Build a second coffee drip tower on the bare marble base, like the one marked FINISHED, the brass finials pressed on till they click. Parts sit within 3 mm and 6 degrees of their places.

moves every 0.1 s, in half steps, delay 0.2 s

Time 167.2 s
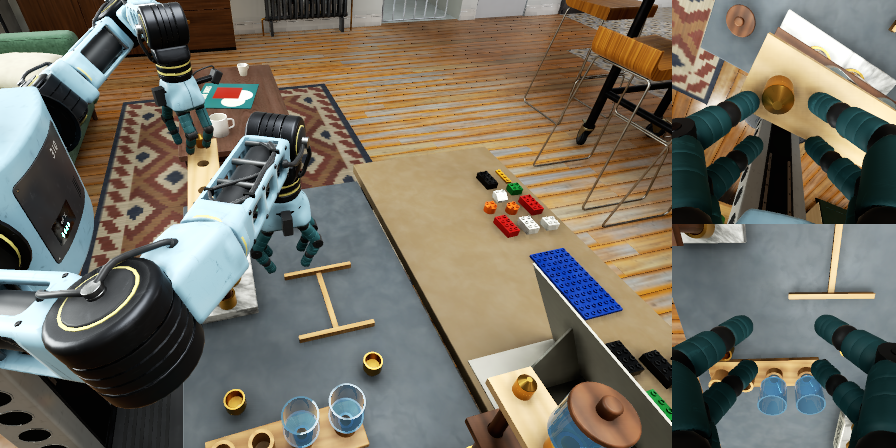C541 R481624370500600499596500526041t519472631i519529631m481529631r481472631e459571297 L428607435499600502570502428032t518524631i519476631m481476631r481524631e385568495

hold
hold
hold
R528506484 L498464504
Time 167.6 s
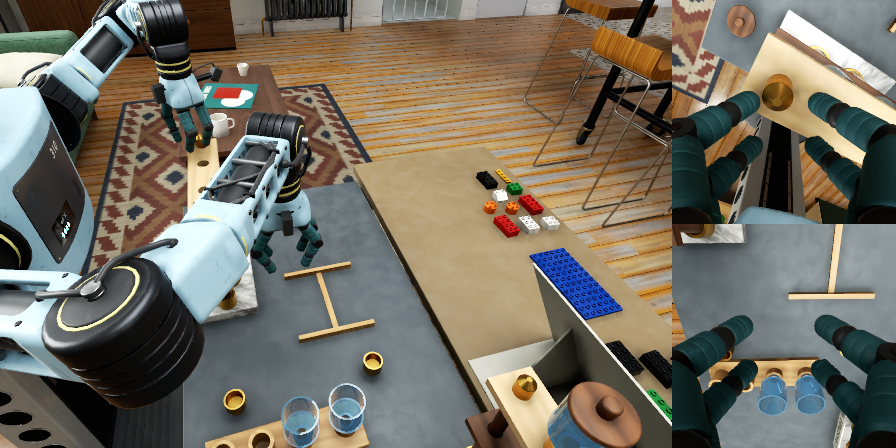C541 R481624370500600499596500526041t519472631i519529631m481529631r481472631e459571297 L428606435499600502570502428032t518524631i519476631m481476631r481524631e385567495

R557518466 L501430514
R583536451 L505414546
R591554445 L511426580t500501500i500499500m500499500
R596568444 L513454611500500500500
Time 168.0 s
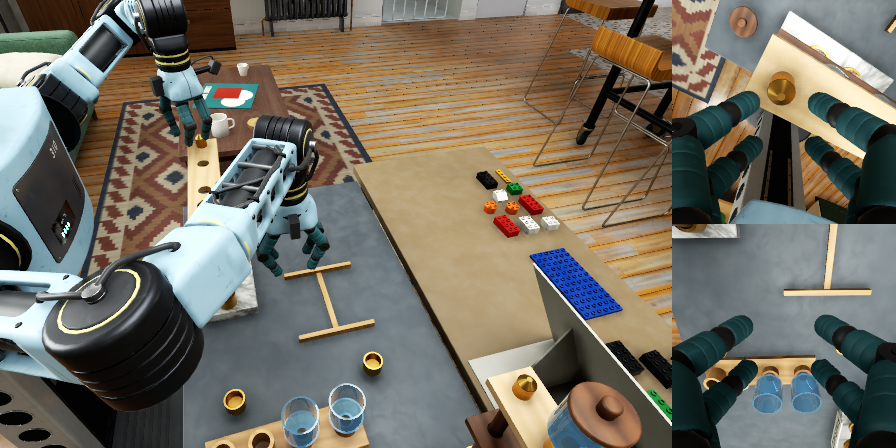C541 R489627366500600499596501526041t519472631i519529631m481529631r481472631e459573296 L429597438499600502570502428032t518524631i519476631m481476631r481524631e384566495

R593576446500502497500 L513484629e447530520
R589584449 L513514631500500500500
R585588450e511536517 L514540626
R577598453 L512566614
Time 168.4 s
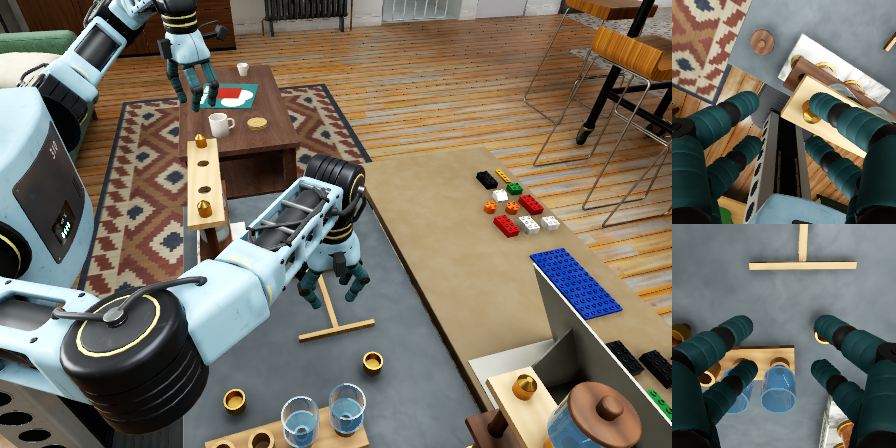C541 R504637358499600500597501526041t519472631i519529631m481529631r481472631e460580296 L431592456499600501570501428033t518525631i519475631m481475631r481524631e375571498

R568602460 L511588600502500499500
R548598471 L507606578
R531584481500500497500 L504616558
R514554489 L500610536502500499500
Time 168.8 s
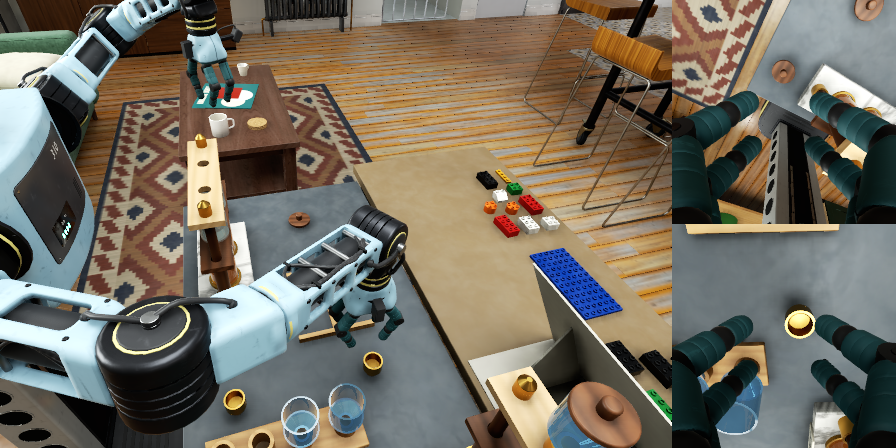C541 R519656350499600500597501525041t519472631i519529631m481529631r481472631e462588300 L434606477499600499570500428033t518525631i519475631m481475631r481524631e367580500

R504526495 L499594518
L498560507
hold
hold
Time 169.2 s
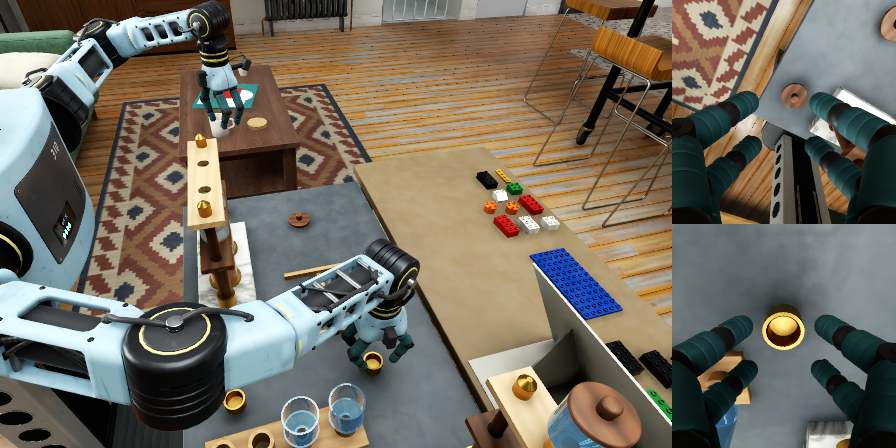C541 R521663349500600500597500525041t519472631i519529631m481529631r481472631e462591302 L434622482499600500570500428033t518525631i519475631m481475631r481524631e362585501

hold
hold
R499512498
R500524500
R500534500
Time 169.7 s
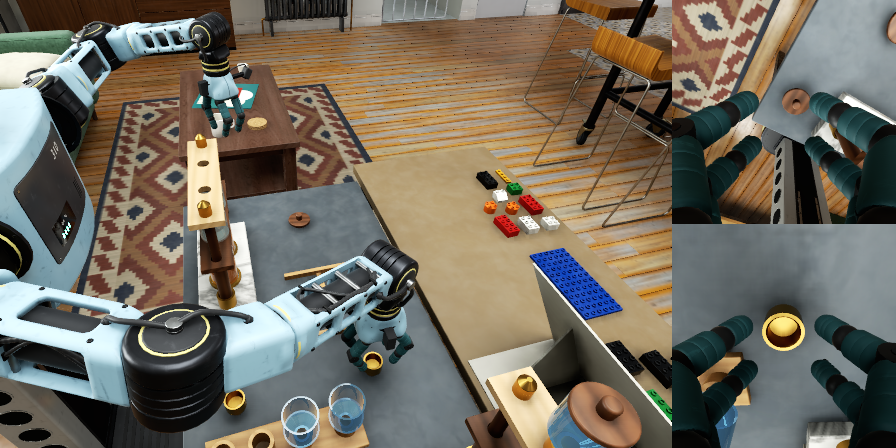C541 R521664349500600500597500525041t519472631i519529631m481529631r481472631e462591302 L434624482500600500570500428033t518525631i519475631m481475631r481524631e362585501

R499534498t500504500i500495500m500495500r500505500
R498532497t500507498i500488497m500488497r500512497
R497524500t500504500i500496500m500496500r500504500
R497514500t500509498i500486496m500486496r500514496
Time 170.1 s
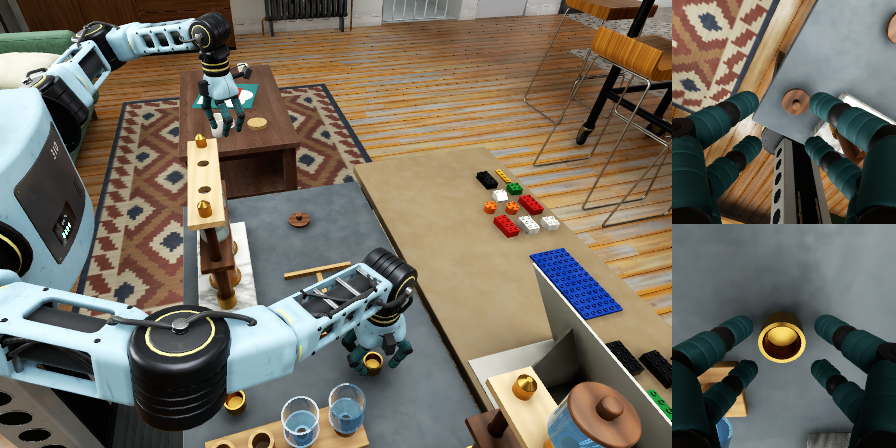C541 R521669349500600500597500525037t519473631i519527631m481527631r481474631e463594303 L434624482500600500570500428033t518525631i519475631m481475631r481524631e362585501

Rt500498501i500501501m500501501r500499501
Rt500498501i500504501m500503501r500496501 L499500498
Rt500502502i500499502m500500502r500501502
Ri500497501r500503501
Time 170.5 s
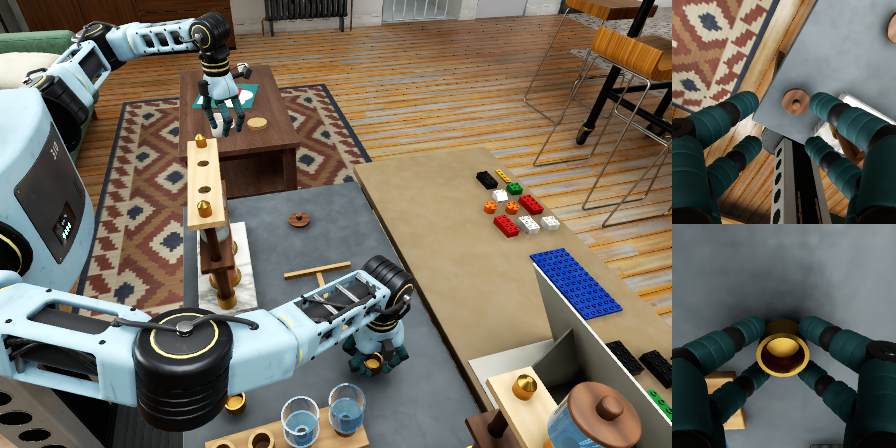C541 R521672349500600500597500525026t519477630i519520630m481520630r481480630e463595303 L434624482500600500570500428033t518525631i519475631m481475631r481524631e362585501

hold
Rt500505500i500496500m500495500r500504500
Rt500507498i500491497m500491497r500510497
Rt500514495i500480492m500481492r500520492
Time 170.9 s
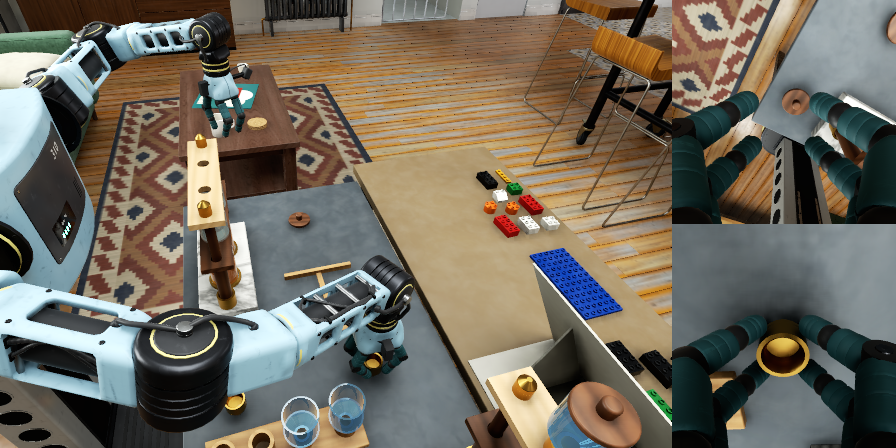C541 R521672349500600500597500525019t519482631i519517631m481518631r481483631e463595303 L434624482500600500570500428033t518525631i519475631m481475631r481524631e362585501

Rt500516492i500476488m500477488r500524488
Rt500512494i500481491m500481491r500519491
R499498498t499509496i500484493m500485494r500516493
Rt499508497i500485493m500486494r500515493
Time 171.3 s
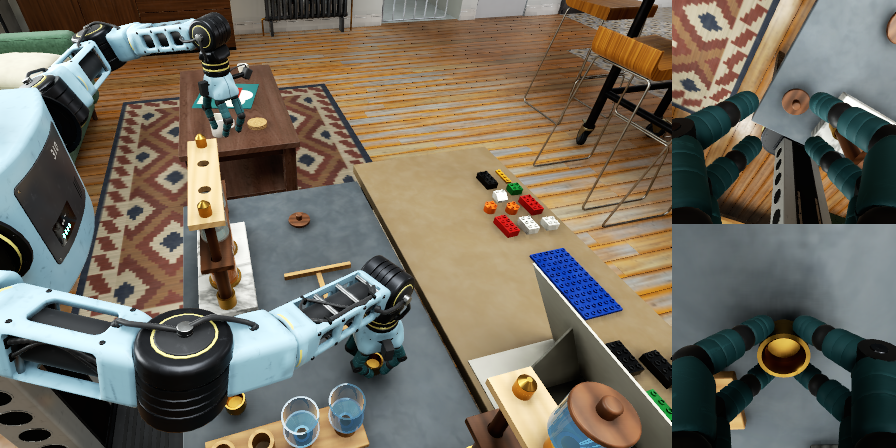C541 R521672349500600500597500525011t519487630i519513630m481513630r481487630e463595303 L434624482500600500570500428033t518525631i519475631m481475631r481524631e362585501

hold
Rm500485493
Rt499508497
hold
hold
